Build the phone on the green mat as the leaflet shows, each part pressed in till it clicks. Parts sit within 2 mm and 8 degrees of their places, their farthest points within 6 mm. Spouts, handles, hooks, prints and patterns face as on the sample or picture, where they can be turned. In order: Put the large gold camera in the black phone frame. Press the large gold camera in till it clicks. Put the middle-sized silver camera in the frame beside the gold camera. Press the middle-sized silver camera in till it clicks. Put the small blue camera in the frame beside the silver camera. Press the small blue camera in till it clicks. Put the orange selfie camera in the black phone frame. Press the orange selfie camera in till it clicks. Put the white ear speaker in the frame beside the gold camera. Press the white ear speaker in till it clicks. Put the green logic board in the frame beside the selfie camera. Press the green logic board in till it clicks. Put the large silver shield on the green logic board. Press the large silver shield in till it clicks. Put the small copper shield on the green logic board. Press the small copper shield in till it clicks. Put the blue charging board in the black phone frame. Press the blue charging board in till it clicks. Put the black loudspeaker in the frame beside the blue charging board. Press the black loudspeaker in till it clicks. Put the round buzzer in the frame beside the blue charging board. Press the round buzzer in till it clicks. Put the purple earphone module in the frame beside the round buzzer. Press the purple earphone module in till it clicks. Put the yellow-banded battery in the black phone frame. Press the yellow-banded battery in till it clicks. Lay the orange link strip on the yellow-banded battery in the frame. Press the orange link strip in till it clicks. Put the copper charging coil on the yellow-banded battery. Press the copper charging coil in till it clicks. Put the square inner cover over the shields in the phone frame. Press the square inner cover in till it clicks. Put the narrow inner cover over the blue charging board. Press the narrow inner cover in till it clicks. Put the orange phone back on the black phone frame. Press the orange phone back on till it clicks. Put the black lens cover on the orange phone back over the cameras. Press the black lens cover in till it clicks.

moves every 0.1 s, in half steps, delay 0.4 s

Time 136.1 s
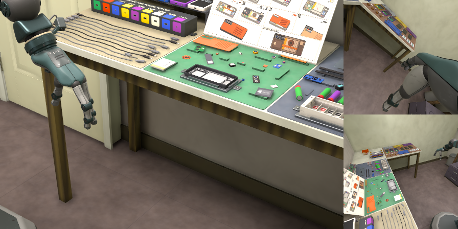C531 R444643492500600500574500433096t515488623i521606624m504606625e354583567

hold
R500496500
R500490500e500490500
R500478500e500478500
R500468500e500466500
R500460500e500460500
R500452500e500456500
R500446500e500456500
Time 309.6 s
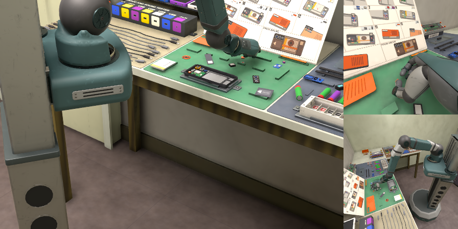C531 R556690664494573568600499509006t518532606i518562608m506543574e502577593

hold
hold
Rt499505500i500495500
hold
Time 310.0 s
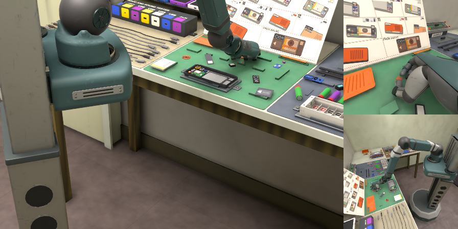C531 R556693665493576565599499512006t518532606i518562608m506543574e503579593

Rt500504500i501495500
Ri501495500
Rt500498499i500498499m500500499
Rt500501498i500497497m500500497
Rt500501498i500498498
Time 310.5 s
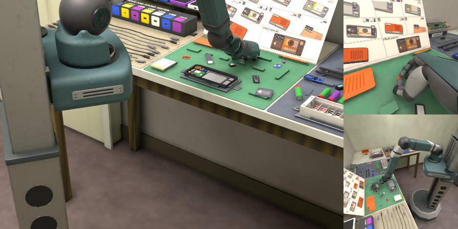C531 R556693665493576565599499512001t517535606i518559608m506543574e503579593

Rt500502499m500500497
Ri500498500m500500497
Rm500500497
hold
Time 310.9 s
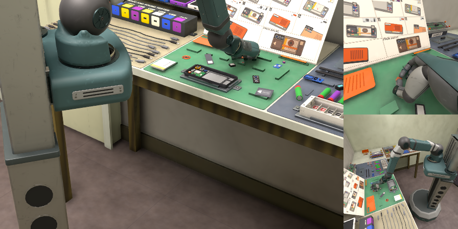C531 R556693665493576565599499512001t518534606i518557607m506543572e503579593

R500500500494496499500
R500500500481488497500
R500500502473482495500
R500500502472480493500
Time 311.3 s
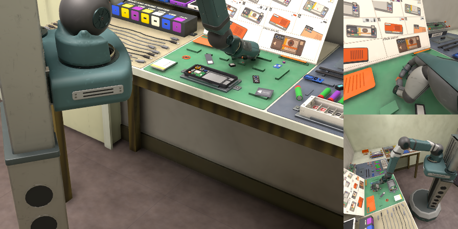C531 R556693665493576565599499512001t518534606i518557608m507543569e503579593

R500500502474478492500
R500500502474478492500
R501500504476476490500
R501500504478474490500
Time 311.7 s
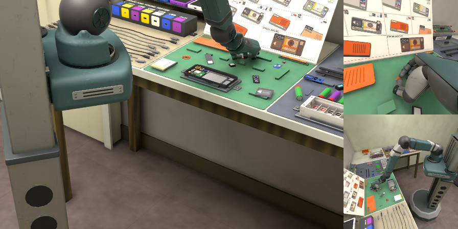C531 R556693665490584553598499521001t518534606i518557608m507543568e502577593

R501500504478474490500
R500500502480474487500
R500500502482474487500
R500500502482474487500
